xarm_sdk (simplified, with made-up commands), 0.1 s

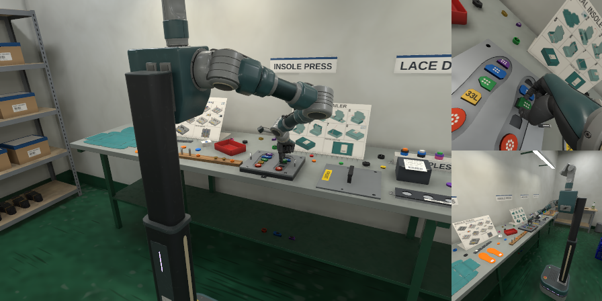R 587 -179 51, 0 0 -100, 100 3 0, 10, tips 15 29 124, 15 62 125, 6 45 62, -10 42 56, -22 41 51. Base. Camera -681 -585 603, 81 47 -35, 49 -87 -4
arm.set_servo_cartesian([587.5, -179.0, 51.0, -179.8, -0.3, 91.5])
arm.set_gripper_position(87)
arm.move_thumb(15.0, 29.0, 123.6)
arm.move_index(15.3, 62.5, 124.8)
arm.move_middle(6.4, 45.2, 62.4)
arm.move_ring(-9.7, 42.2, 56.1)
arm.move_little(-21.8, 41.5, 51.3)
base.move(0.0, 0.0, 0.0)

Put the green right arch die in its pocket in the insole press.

arm.set_servo_cartesian([587.5, -180.3, 51.3, -179.8, -0.3, 91.4])
arm.set_gripper_position(0)
arm.move_thumb(15.9, 44.2, 119.8)
arm.move_index(17.4, 48.0, 120.1)
arm.move_ring(-9.8, 42.4, 55.8)
arm.move_little(-21.3, 41.3, 52.0)
base.move(0.1, -0.2, 0.0)
